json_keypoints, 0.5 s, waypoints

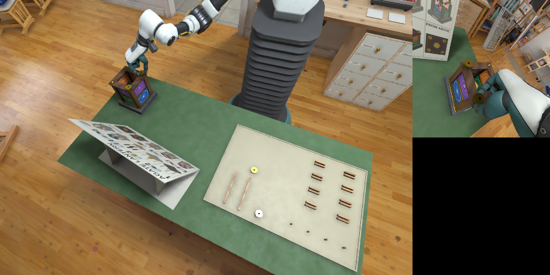R 503 -562 170, -2 -1 -100, 61 -79 0, 9, tips 12 30 125, 16 63 125, 6 45 70, -10 41 62, -22 40 56. Base. Camera 1047 -35 823, -43 -19 -88, -33 94 -4
{"arm": {"points": [505.1, -560.8, 289.8, 494.1, -550.0, 169.9, 512.0, -573.3, 169.8], "thumb": [12.1, 29.7, 124.6], "index": [16.4, 63.3, 125.4], "middle": [6.4, 45.0, 69.7], "ring": [-10.2, 40.9, 62.2], "little": [-21.7, 40.3, 56.1]}, "base": [0.0, 0.0, 0.000]}

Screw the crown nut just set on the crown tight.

{"arm": {"points": [504.8, -560.7, 290.3, 493.0, -548.7, 170.4, 512.5, -574.4, 170.2], "thumb": [1.4, 29.5, 124.6], "index": [28.6, 64.1, 125.5], "middle": [6.4, 44.9, 68.9], "ring": [-10.3, 40.8, 61.9], "little": [-21.2, 40.3, 55.7]}, "base": [0.0, 0.0, -0.001]}
